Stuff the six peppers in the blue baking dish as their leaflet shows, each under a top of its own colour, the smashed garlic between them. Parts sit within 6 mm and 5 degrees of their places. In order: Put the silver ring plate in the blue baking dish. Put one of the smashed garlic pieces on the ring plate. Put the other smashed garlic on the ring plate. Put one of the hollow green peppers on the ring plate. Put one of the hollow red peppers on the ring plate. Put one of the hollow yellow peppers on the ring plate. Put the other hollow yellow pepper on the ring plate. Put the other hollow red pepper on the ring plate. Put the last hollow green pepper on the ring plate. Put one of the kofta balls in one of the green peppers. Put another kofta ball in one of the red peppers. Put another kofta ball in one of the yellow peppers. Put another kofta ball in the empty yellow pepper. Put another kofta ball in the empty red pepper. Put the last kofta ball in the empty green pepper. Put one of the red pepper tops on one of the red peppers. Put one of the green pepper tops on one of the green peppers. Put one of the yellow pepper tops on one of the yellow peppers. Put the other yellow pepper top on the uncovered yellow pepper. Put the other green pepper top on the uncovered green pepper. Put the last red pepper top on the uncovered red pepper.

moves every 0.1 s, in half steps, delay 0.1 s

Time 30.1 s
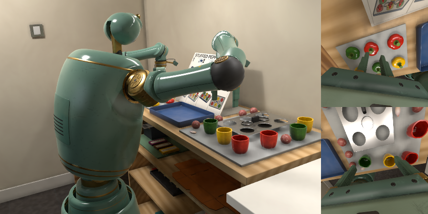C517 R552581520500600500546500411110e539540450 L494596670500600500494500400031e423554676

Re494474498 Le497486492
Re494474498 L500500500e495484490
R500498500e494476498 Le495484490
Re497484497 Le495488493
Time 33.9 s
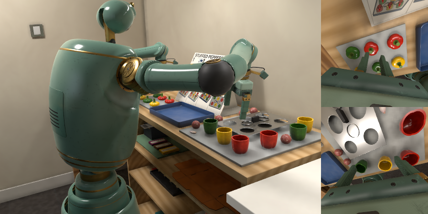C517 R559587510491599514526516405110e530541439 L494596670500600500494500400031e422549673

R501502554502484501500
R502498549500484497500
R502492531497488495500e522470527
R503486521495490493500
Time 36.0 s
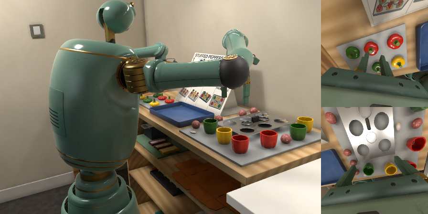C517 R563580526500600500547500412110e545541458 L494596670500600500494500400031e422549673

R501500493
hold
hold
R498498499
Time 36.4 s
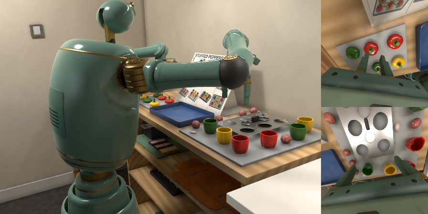C517 R563580525500600500547500412110e544541457 L494596670500600500494500400031e422549673

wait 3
R501498496
R502496491498502499500
R505494488497504497500
R505492485497504497500e494484492
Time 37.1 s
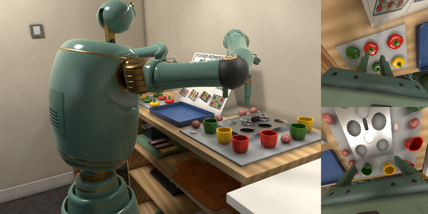C517 R564580524501600499546499411110e544541456 L494596670500600500494500400031e422549673

R507492482498504496500e490484487
R508490478498506496500e490488487
R508490475497506497500e490486487
R508490472495508496500e489484482
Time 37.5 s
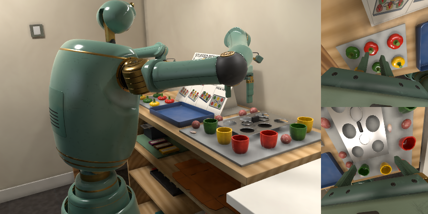C517 R566578520503600497542496409110e542538454 L494596670500600500494500400031e422549673

R509490468495508496500e487488481
R509490465495508496500e484488481 Le501498498
R508492462497510497500e481486479 Le499500502
R508492462498512499500e480490477
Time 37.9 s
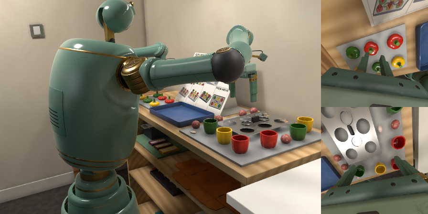C517 R568576513506600494536492407110e539535450 L494596670500600500494500400031e422548673

R507492464500512497500e478494476
R504494461500512497500e478498476
R503498460500512500500e478502476
R501502462502512501500e477502478
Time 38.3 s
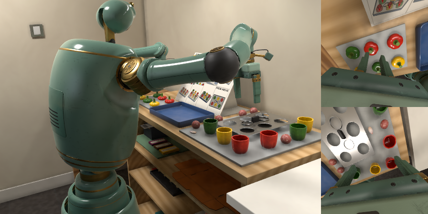C517 R569575505507600493528491404110e534534445 L494596670500600500494500400031e422548673

R499504465502512501500e478510476
R496506470503512503500e480516477
R495510475505510504500e482516482
R494512479507508504500e482520484
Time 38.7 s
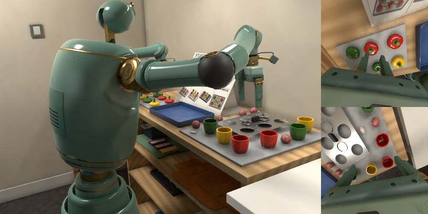C517 R570576497504600495518495402110e530536439 L494596670500600500494500400031e422548673

R493516486509506505500e486524488
R492518493508506507500e494526492
R492520501508504507500
R492520509508500507500
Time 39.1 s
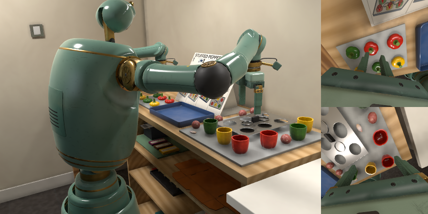C517 R568580494500600501513501401110e527541436 L494596670500600500494500400031e422548673

R491518516509498505500e500514500
R490516523509496505500e502498501
R492516528509494505500
R491512532509492505500e520554517
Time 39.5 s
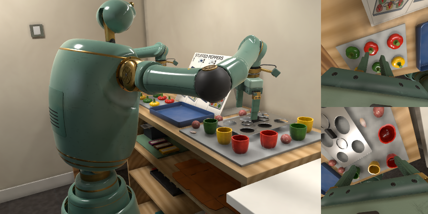C517 R566585498495600508515509402110e527544436 L494596670500600500494500400031e422548673

R493510536507492504500e520514514
R489512546506488505500
R489512559509484505500
R487510568509482505500
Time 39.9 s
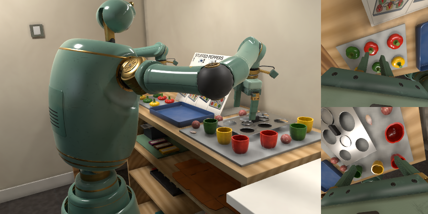C517 R566586503494599510520511403110e529543438 L494596670500600500494500400031e422548673

R487508568506480502500
R490500552502484501500
R494492534498488499500
R494490529498488496500
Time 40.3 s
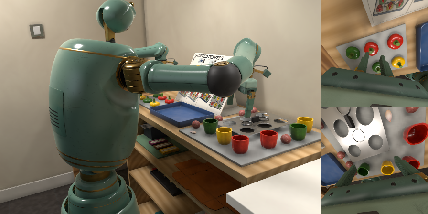C517 R564587516490599511532514406110e535543444 L494596670500600500494500400031e422548673

R495490527498490496500
R498490524495492496500
R500490518495492496500e513466519
R498488514495492493500
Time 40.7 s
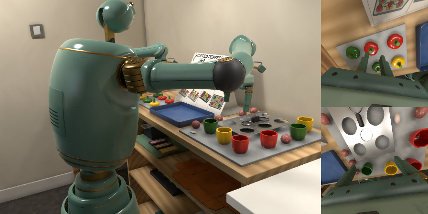C517 R563585521492599508539510408110e540541450 L494596670500600500494500400031e422548673

R498486511495492493500
R499490510495494496500e522560524
R501490508495494496500e513504516
R502492504495496496500e511524515
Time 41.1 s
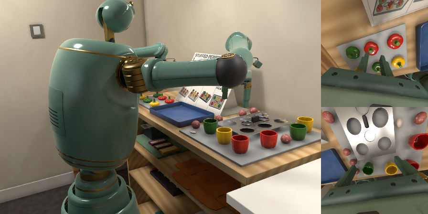C517 R563583524496600504544505411110e542539454 L494596670500600500494500400031e422548673

R502488504497498495500
R502496501495498496500
R500492503
R499496502498498499500
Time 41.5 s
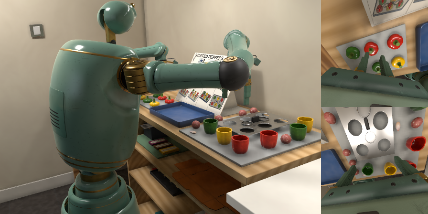C517 R563581525500600501547501411110e544542456 L494596670500600500494500400031e422549673

Re500494503
hold
R498498499
hold
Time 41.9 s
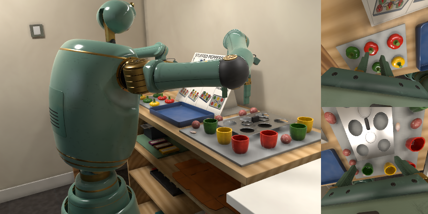C517 R563580525500600500547500412110e544541457 L494596670500600500494500400031e422548673

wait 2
R500498497
R501498496498502499500
R502496494
R502494491498502499500
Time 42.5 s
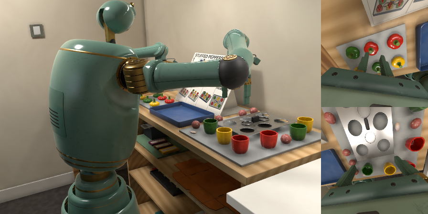C517 R564580525500600500546500411110e544541457 L494596670500600500494500400031e422548673

R503494487497504497500e495490493
R506494484497504497500e492486488
R507492480498504496500e490488487
R508490475497506495500e489484485
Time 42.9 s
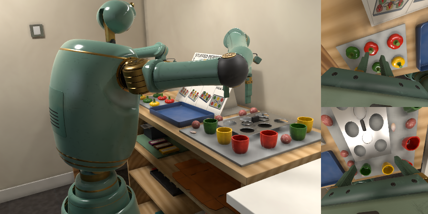C517 R565579522502600498544497410110e543539455 L494596670500600500494500400031e422548673

R509490474495508496500e490484487
R509490471497508497500e489488482
R509490468497508497500e484488481 Le500502500
R509490465495510496500e481488479
